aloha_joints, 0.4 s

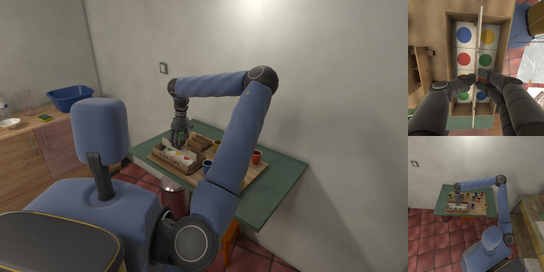R joints 129 16 -116 101 -66 38 20, 716 27 113, -7 5 -100, -89 44 8, 0, tips 0 -10 176, 15 10 177, -15 10 177. Torso joints 524. Camera -330 -344 803, 85 19 -49, 23 -97 2
[2.255, 0.279, -2.033, 1.758, -1.156, 0.664, 0.356, 0.00, 0.000, -0.010, 0.176, 0.015, 0.010, 0.177, -0.015, 0.010, 0.177, 0.524]

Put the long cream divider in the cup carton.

[2.241, 0.275, -2.035, 1.765, -1.153, 0.645, 0.364, 0.00, 0.000, 0.008, 0.167, 0.015, -0.004, 0.171, -0.015, -0.004, 0.171, 0.524]
